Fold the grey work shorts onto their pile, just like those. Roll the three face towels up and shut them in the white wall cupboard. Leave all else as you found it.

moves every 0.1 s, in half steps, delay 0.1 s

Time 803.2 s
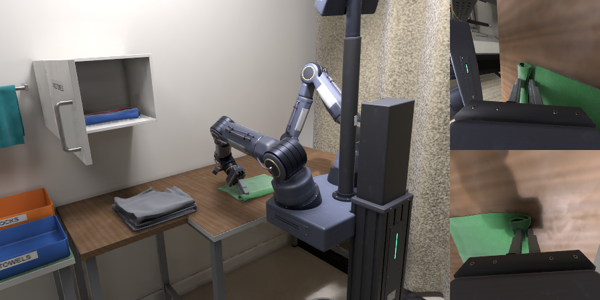C517 R561668638491599512556515418011e593536629 L513665611542564436465577554016e493582585

L491492513508500506500
L483488523518500512500
L486482518523500515500
L492480508525500516500
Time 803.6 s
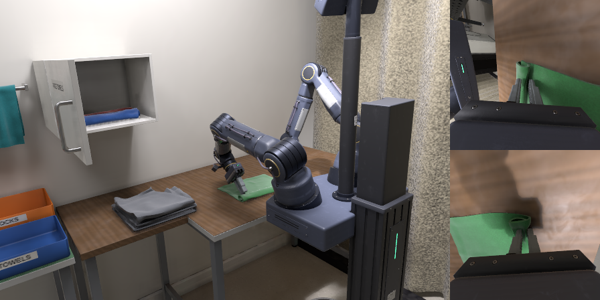C517 R561668638491599512556515418011e593536629 L511663615537573443460568561016e493576584

L498476501528500517500
L499472496530500519500
L502472493530500519500
L504478493530500519512
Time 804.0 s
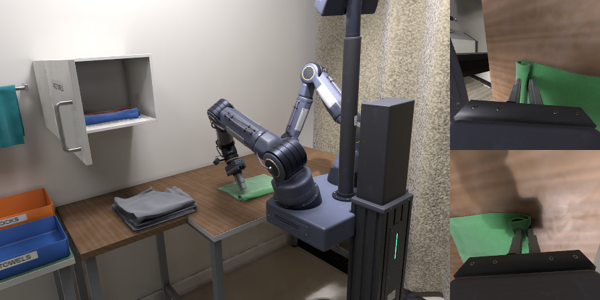C517 R561668637491599512556515418011e593536629 L510658614527587459452549573016e492559576

L504490493528500517500
L504496491530500519500
L505500488530500519500
L508500485530500519500
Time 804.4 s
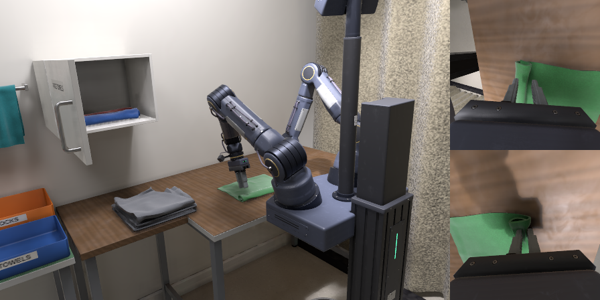C517 R561668637491599512556515418011e593536629 L511657613514597478447526581028e494546569

L510502483528500519500
L511502480528500519500
L513500480530500519500
L515500479528500517500e542458487
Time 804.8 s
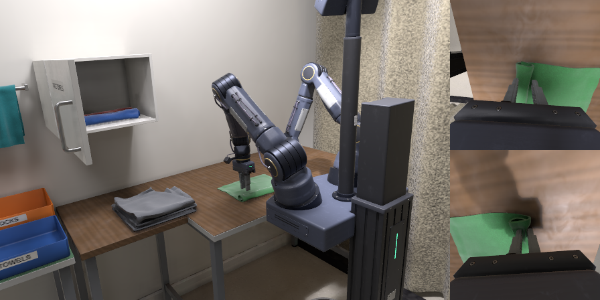C517 R561668638491599512556515419011e593536629 L513657609500600499445501584028e501536564

L511500487517500510500e527478493
L506500492e512492499
hold
hold
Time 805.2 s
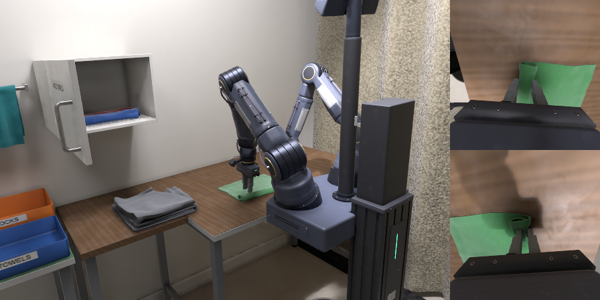C517 R561668638491599512556515419011e593536629 L515657607496600506445492583028e505533563

hold
hold
L503508497502500501500
L505518495
L505524495502500501500
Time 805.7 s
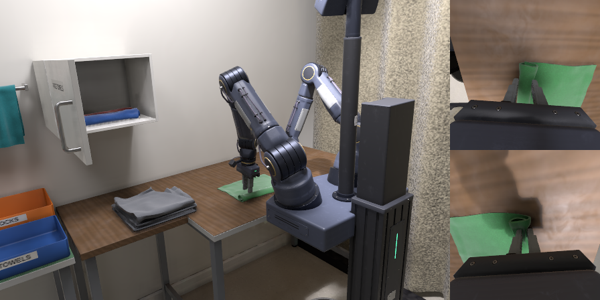C517 R561668638491599512556515419011e593536629 L515659607495600507446491583028e506533565

L503526497502500501500
L503526497502500501500
L501526498
L500524500
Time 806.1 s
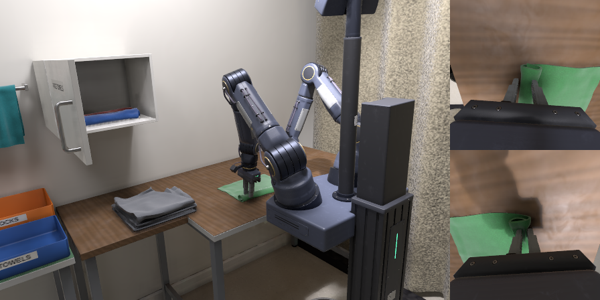C517 R561668638491599512556515419011e593536629 L515665607495599509446490583028e508536569

L499522502
L500514500
L500506500500500500497
L499502498501500502500
